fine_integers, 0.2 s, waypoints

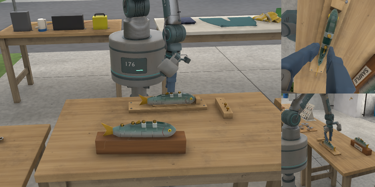R 461 221 99, 8 -2 -100, 98 21 7, 26. Base. Camera 1603 261 631, -89 -14 -44, -14 99 -2
46129,22064,9874,19344,23798,435,2631,0,0,0

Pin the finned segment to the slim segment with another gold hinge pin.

46445,26357,11471,16125,26230,164,2631,-1,11,-1
